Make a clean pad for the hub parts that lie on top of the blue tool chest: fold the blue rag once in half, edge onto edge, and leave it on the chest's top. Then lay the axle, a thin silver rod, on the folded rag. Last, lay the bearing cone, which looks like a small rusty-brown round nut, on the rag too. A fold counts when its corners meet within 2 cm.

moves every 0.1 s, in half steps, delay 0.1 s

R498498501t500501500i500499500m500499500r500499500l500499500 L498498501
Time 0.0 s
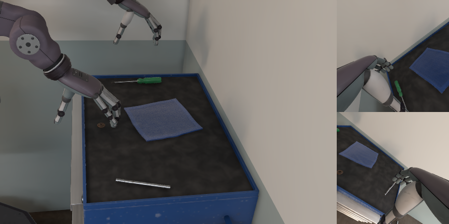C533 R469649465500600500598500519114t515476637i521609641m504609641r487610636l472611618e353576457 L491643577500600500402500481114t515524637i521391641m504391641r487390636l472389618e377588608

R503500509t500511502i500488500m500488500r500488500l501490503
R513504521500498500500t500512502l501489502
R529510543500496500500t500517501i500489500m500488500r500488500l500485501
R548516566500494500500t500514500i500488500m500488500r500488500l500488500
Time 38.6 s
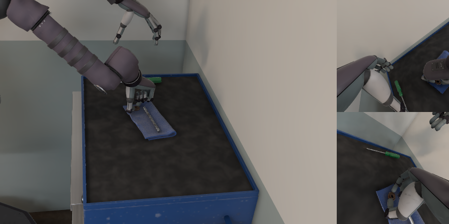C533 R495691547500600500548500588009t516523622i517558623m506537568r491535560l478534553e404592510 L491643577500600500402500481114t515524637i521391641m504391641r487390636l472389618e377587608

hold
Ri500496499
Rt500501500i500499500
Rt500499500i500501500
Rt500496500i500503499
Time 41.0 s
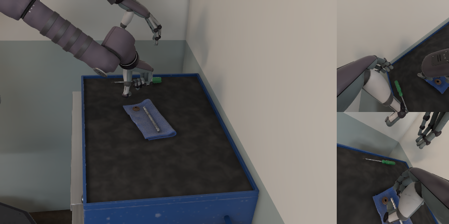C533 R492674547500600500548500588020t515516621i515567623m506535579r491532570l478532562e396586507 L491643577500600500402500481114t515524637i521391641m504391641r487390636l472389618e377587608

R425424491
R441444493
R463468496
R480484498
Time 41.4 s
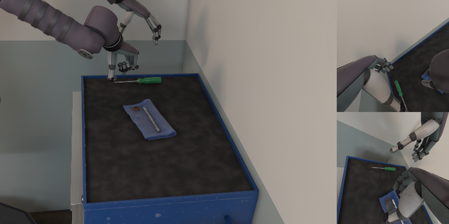C533 R481662546501600500548499588020t515516621i515567623m506535579r491532570l478532562e384578500 L491642577500600500402500481114t515524637i521391641m504391641r487390636l472389618e377587608

hold
hold
hold
hold
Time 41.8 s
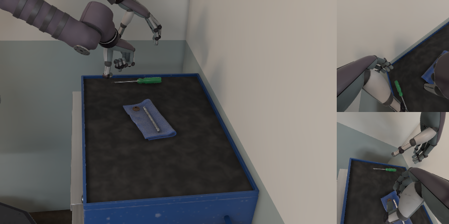C533 R478659545500600500548500588020t515516621i515567623m506535579r491532570l478532562e382577499 L491643577500600500402500481114t515524637i521391641m504391641r487390636l472389618e377587608

hold
hold
hold
hold
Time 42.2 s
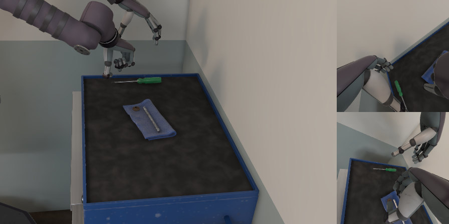C533 R478659545500600500548500588020t515516621i515567623m506535579r491532570l478532562e382577499 L491643577500600500402500481114t515524637i521391641m504391641r487390636l472389618e377587608

hold
hold
hold
hold
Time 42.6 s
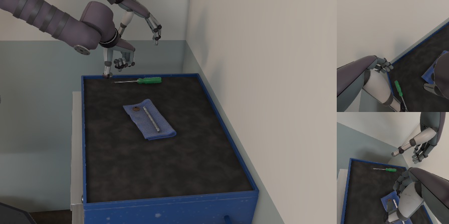C533 R478659545500600500548500588020t515516621i515567623m506535579r491532570l478532562e382577499 L491643577500600500402500481114t515524637i521391641m504391641r487390636l472389618e377587608

done
